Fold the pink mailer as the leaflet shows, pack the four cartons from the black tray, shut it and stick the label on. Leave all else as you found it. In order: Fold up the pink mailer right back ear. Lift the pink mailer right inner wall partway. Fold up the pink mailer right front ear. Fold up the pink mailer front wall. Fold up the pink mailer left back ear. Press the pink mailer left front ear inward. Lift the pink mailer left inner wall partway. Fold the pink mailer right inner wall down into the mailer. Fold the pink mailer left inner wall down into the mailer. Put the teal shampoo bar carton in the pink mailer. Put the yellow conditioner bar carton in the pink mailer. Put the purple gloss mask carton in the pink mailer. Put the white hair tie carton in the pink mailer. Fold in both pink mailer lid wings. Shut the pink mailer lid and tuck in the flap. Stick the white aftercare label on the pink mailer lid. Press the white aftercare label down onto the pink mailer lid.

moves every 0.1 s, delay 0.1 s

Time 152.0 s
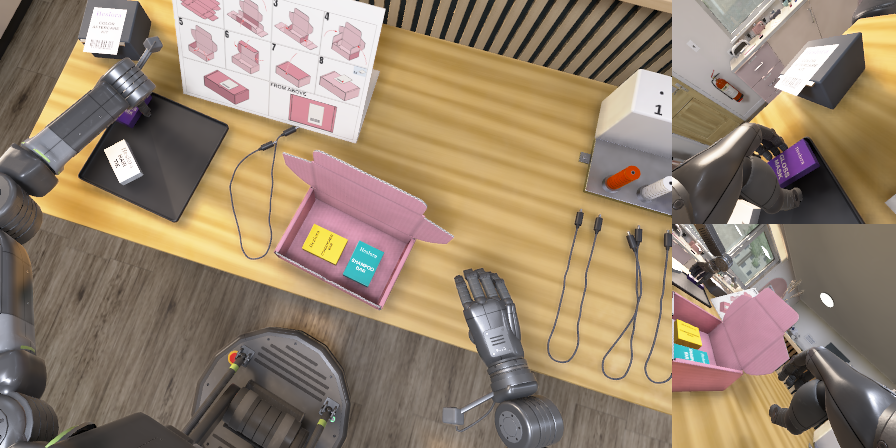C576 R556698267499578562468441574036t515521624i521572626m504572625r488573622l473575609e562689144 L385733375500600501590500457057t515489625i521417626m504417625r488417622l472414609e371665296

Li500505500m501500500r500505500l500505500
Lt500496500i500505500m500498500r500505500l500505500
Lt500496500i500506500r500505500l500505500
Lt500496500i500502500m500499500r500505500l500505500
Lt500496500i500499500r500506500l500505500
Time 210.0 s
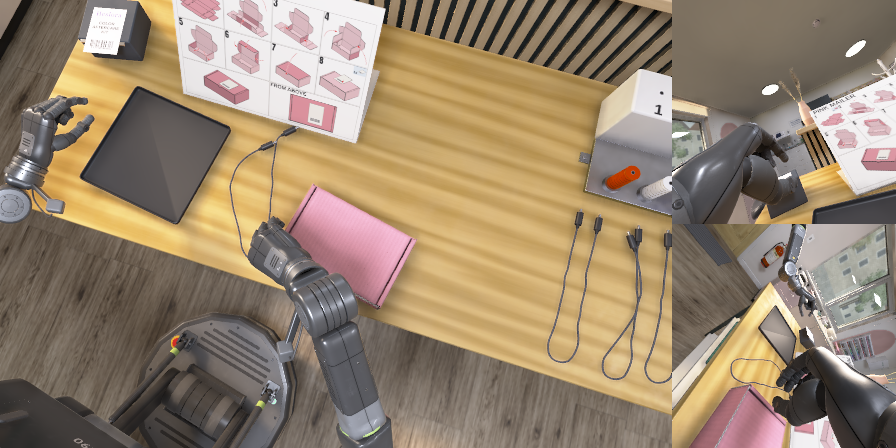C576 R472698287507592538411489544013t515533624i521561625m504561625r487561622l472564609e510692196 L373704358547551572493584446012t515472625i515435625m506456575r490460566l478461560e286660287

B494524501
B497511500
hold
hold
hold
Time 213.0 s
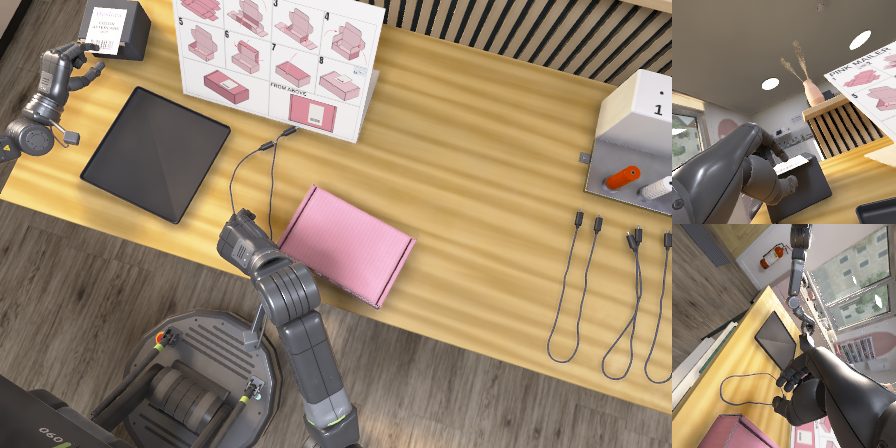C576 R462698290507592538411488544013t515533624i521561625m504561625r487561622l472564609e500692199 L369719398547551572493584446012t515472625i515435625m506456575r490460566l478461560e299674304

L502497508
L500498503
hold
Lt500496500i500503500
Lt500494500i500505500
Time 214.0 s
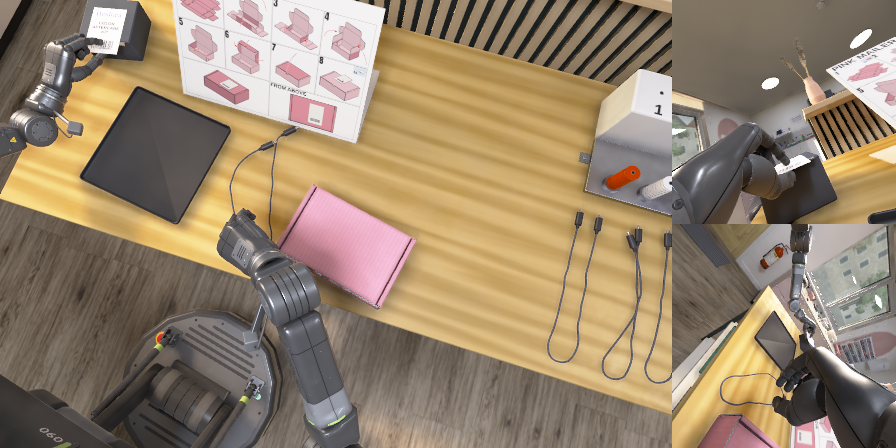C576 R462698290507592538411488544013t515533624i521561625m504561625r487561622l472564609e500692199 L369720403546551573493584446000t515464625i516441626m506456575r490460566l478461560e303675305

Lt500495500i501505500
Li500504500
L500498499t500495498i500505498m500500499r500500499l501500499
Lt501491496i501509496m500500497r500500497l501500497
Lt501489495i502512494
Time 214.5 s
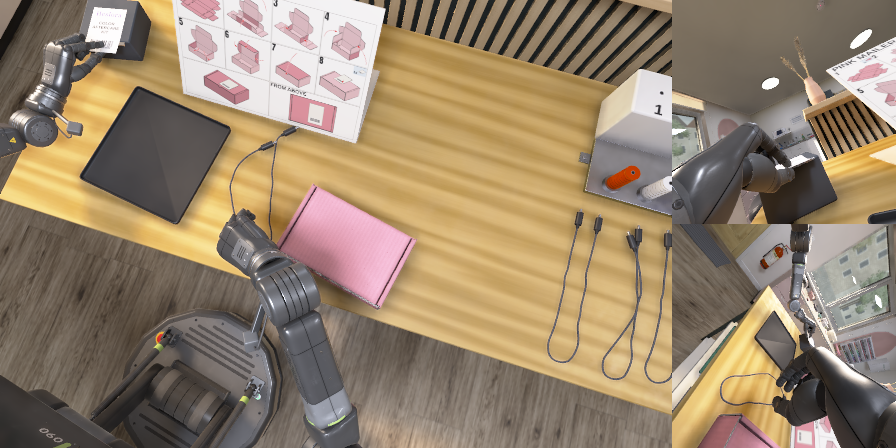C576 R462698290507592538411488544013t515533624i521561625m504561625r487561622l472564609e500692199 L369720403546551573493584446000t515460625i516445626m506456575r490460566l478461560e303675305

Lt501491496i502512495m500500497r500500497l501500497
Lm500500497r500500497l501500497
Li502511496m500500497r500500497
Lm500500497r500500497l500500498
Lm500500497r500500497l500500498
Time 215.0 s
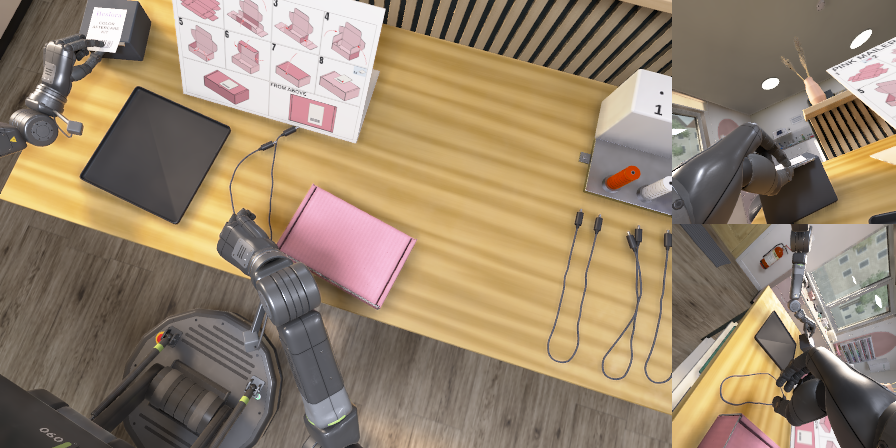C576 R462698290506592538411488544013t515533624i521561625m504561625r487561622l472564609e500692199 L369720403546551573493584446000t515458623i516446625m506456570r490460561l479461555e303675305

hold
L500499498m500500497r500499498l500499498
hold
L500497498m500500497r499499498
L500495498
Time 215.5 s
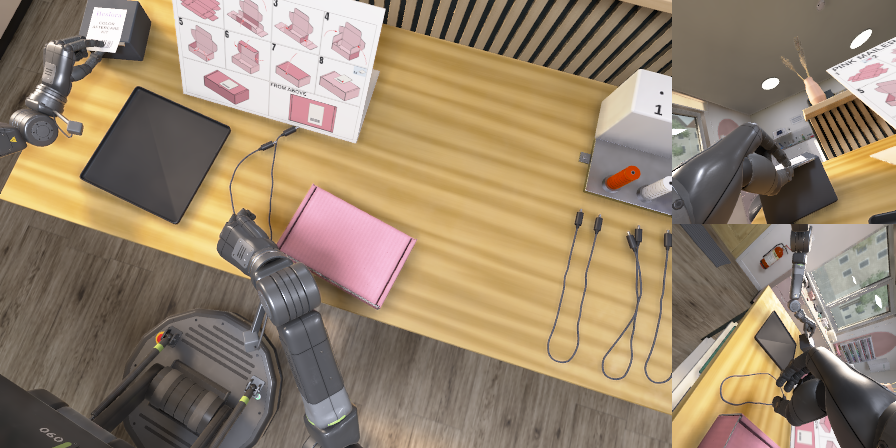C576 R462698290506592538411488544013t515533624i521561625m504561625r487561622l472564609e500692199 L369720403546551573493584446000t515458623i516446625m506456565r491460558l479460552e303675305

L500490498t501492498m500499498r500499499l500499499
L500485498
L500476498
L500467498t501492497i502511496r499498499l500499499e488483499
L504460493501501500500e485479498
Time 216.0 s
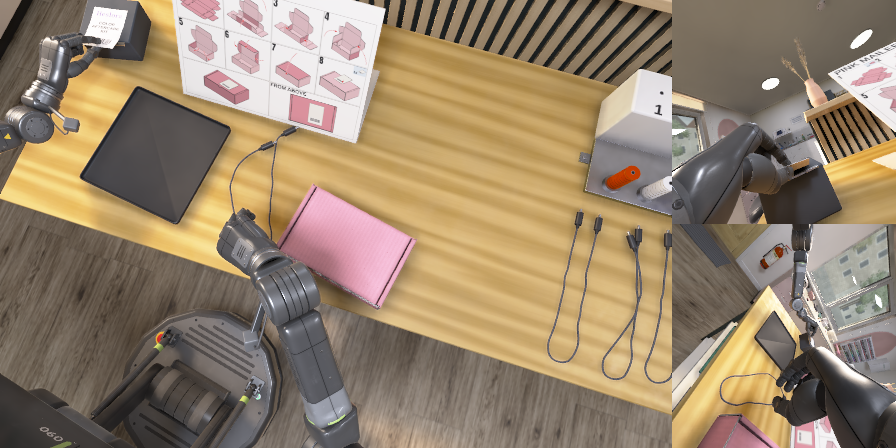C576 R462698290507592538411488543013t515533624i521561625m504561625r487561622l472564609e500692199 L369715403546551572493584446000t515458624i517447625m507455563r490459557l478459551e300673305

L512457484501504500500
L522463474500505500500
L531470466500505500500
L537480462500504500500
L539486460500504500500e503495503
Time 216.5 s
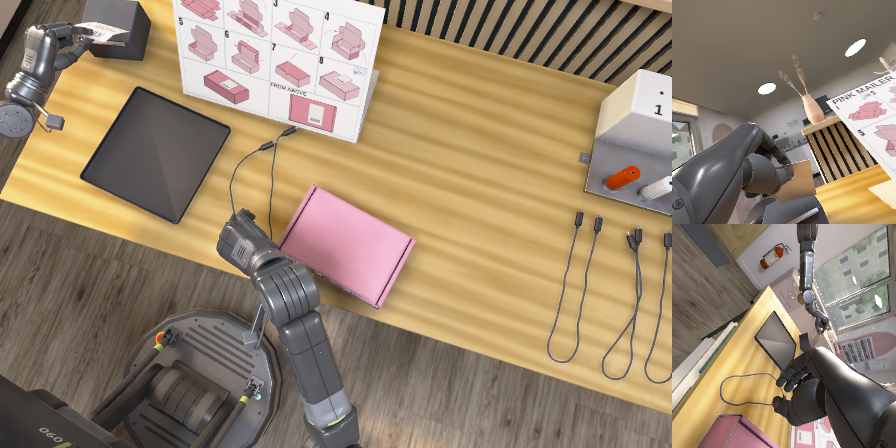C576 R462698290507592538411488543013t515533624i521561625m504561625r487561622l472564609e500692199 L377698394550551570491584446000t515458624i517447625m507455563r490457556l478458551e293665303

L540490460
L541492460500503500500
L541495460
L541496460500503500500e518505509
L541497460e522506510
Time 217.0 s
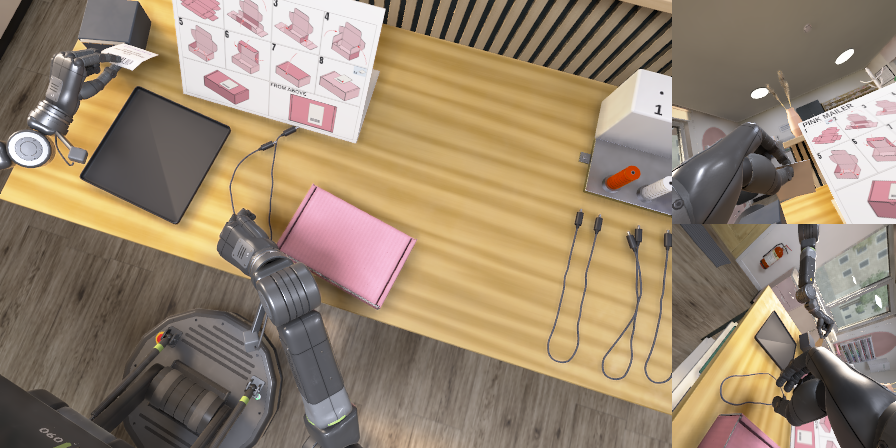C576 R462698290506592538411488544013t515533624i521561625m504561625r487561622l472564609e500692199 L394694377553551568488584447000t515458624i517447625m507455563r490457556l478458551e297665305

L541497460500502500500e525508510
L542498460500502500500e528510510
L541500461500502500500e531511510
L541501460500502500500e535512509
L541500460e537513508
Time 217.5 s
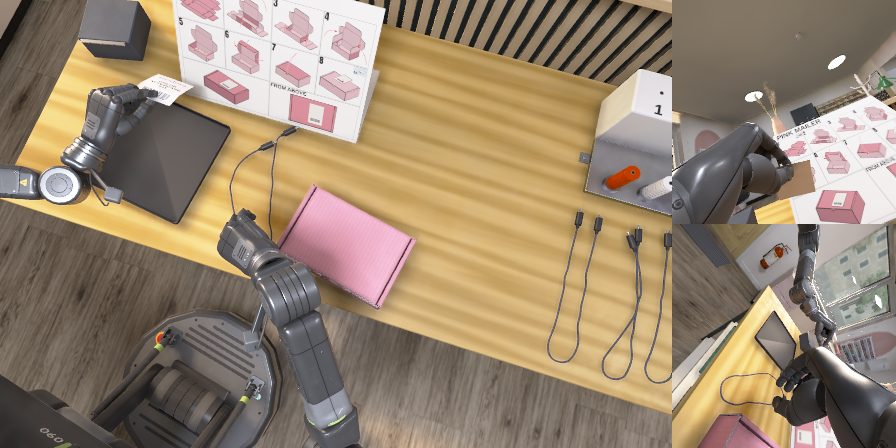C576 R462698290506592538411488544013t515533624i521561625m504561625r487561622l472564609e500693199 L415693356555551566486584447000t515458624i517447625m507455563r490457556l478458551e309668310

L541500460500502500500e540515505
L541501460e542514504
L540501461501502499500e544515501
L541503461e546515499
L541503461500501500500e547515496
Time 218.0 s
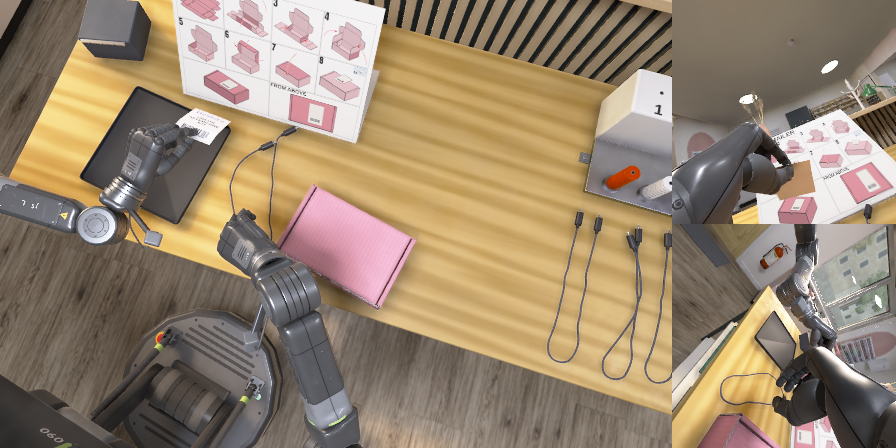C576 R462698290506592538411488544013t515533624i521561625m504561625r487561622l472564609e500692199 L433694339557551565485584447000t515458624i517447625m507455563r490457556l478458551e328675312

L541502461500501500500e547513494
L540503461500502500500e548513490
L540504461e548513487
L532502469e539510488
L517500482
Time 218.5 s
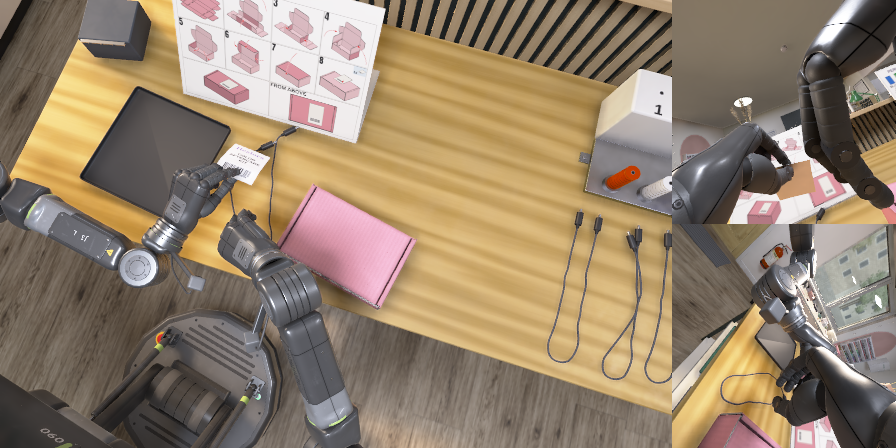C576 R462698290506592538411488544013t515533624i521561625m504561625r487561622l472564609e500692199 L455696318558551563484584448000t515458624i517447625m507455563r490457556l478458551e351682308

hold
hold
hold
hold
Lt502491497
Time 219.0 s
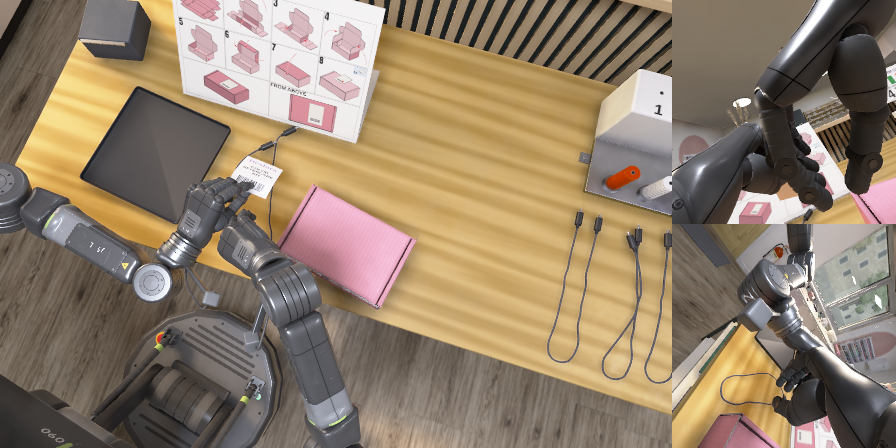C576 R462698290506592538411488543013t515533624i521561625m504561625r487561622l472564609e500693199 L459696314559551563484584448000t515458624i517447625m507455563r490457556l478458551e357683306

hold
L498499500
L497499500
hold
L498499500
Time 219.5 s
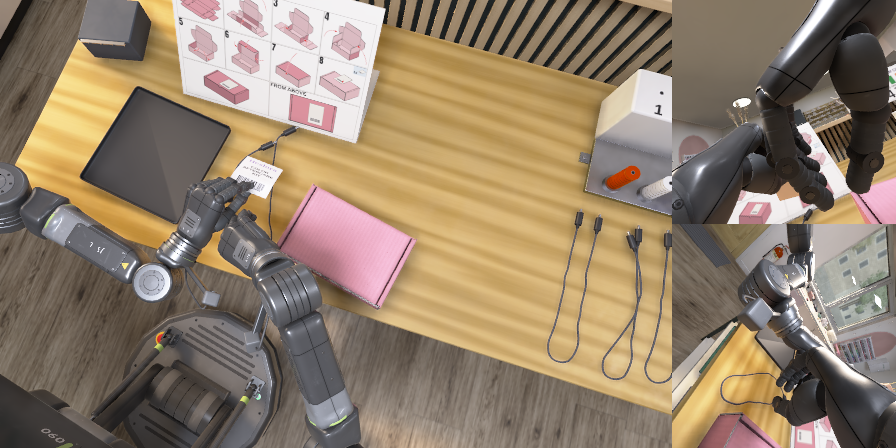C576 R463698290506592538411488544013t515533624i521561625m504561625r487561622l472564609e500693199 L459696314559551563484584448000t516458624i517447625m507455563r490457556l478458551e357683306

hold
B500499499
B503492490
B507478473
B511463455
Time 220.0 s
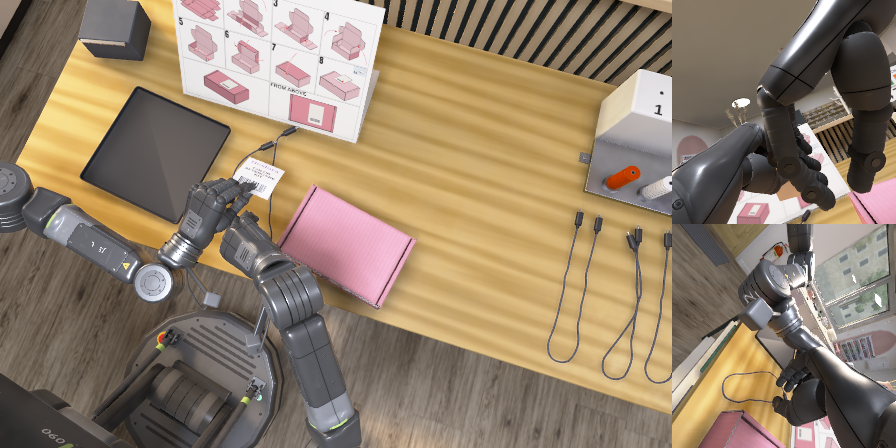C576 R463698289507592538411488544013t515533624i521561625m504561625r487561622l472564609e501693198 L460696313559551563483584448000t516458624i517447625m507455563r490457556l478458551e358683307

B513454445
B514453444
B512459451
B509470464
B504486483
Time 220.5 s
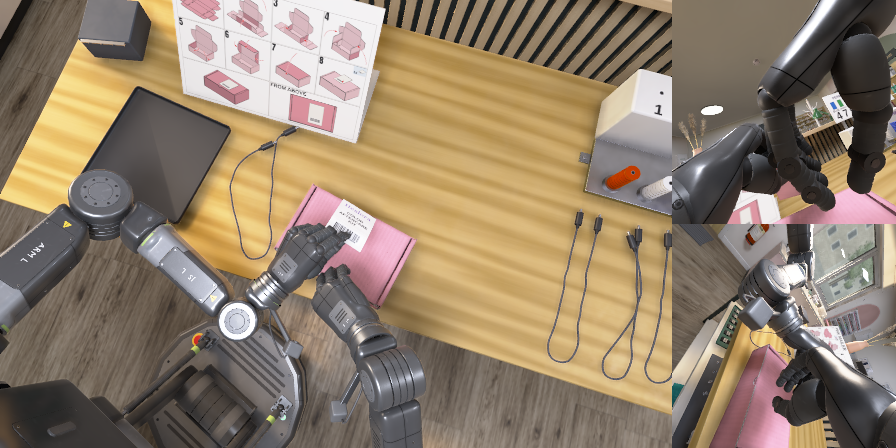C576 R504699264513592536422487561013t515533624i521561625m504561625r487561622l472564609e519693170 L506697289570551550473584453000t516458624i517447625m507455563r490457556l478458551e399683303

hold
hold
hold
hold
hold
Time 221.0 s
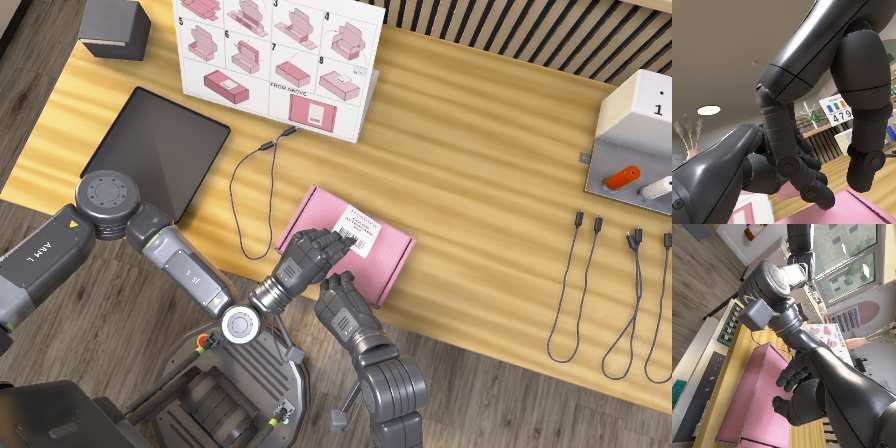C576 R503698264515592536422489562013t515533624i521561625m504561625r487561622l472564609e521693166 L505696288571550549473584452000t516458624i517447625m507455563r490457556l478458551e404683302

hold
hold
hold
hold
hold
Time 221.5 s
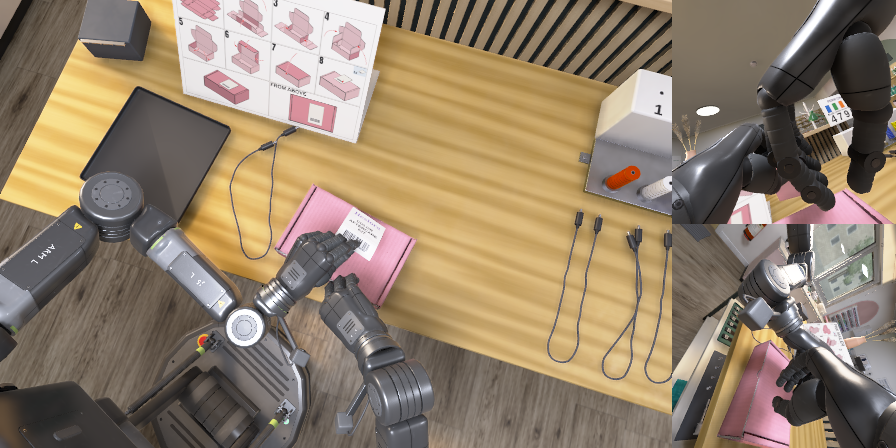C576 R505698263515592536422488562013t515533624i521561625m504561625r487561622l472564609e522693166 L507696287571551549473584453000t516458624i517447625m507455563r490457556l478458551e405683302

R513501511500499500500 L498504498498498497500
R527504522500498500500 L497509497497496494500
R536505530500497500500 L497514497495495491500
R536505531500497500500 L497513498496495491500
R535504531500497499500 L497512499
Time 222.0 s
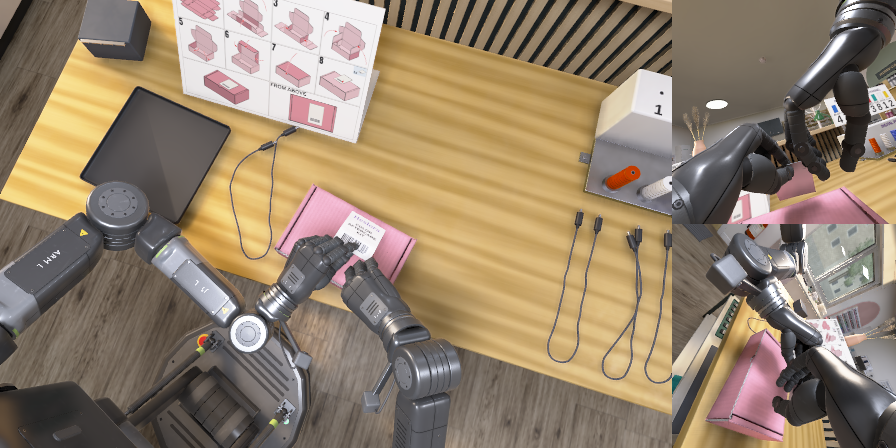C576 R515700271513592536421488560013t515533624i521561625m504561625r487561622l472564609e522691172 L506700286572547550482583448000t516458624i517447625m507455563r490457556l478458551e406688299

R533505532500496499500 L497511498
R529507534501495499500 L495512495
R522509537501493499500 L493516490499500500500e501507494
R502512535500492499500 L493518489
R481514531500492499500 L493519489
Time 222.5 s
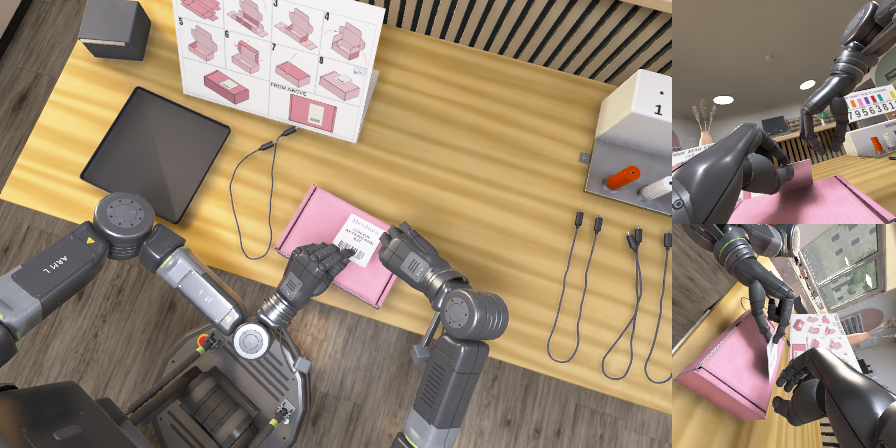C576 R530704287510592538416488552013t515533624i521561625m504561625r487561622l472564609e521685189 L505707284573546551486583446000t516458624i517447625m507455563r490457556l478458551e406693296

R465515526500494499500 L493520491
R462513521501495499500 L494519492
R472508512 L497512495
L499504498
R498499500500500500500
